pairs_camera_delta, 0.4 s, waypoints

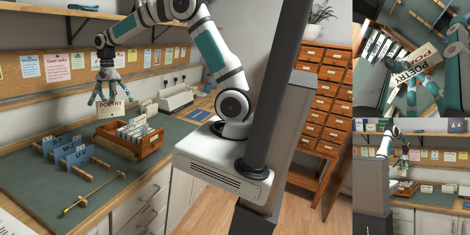R -296 -73 991, 2 98 21, -64 -15 75, 15, tips 0 -16 145, 100 -33 140, 7 13 145, -8 13 145, -90 -29 145. Base. Camera 1410, 10 -92 -39

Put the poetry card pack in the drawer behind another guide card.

position x=+29 y=-4 z=+69 rotation rx=-1.9 ry=-18.4 rz=-6.9 grip=-15 thumb thumb_x=+0 thumb_y=+26 thumb_z=-19 index index_x=+1 index_y=+0 index_z=+0 middle middle_x=-5 middle_y=-23 middle_z=-14 ring ring_x=+5 ring_y=-23 ring_z=-14 little little_x=+0 little_y=+0 little_z=+0 | base forward=+0 left=+0 turn_left=+0.0
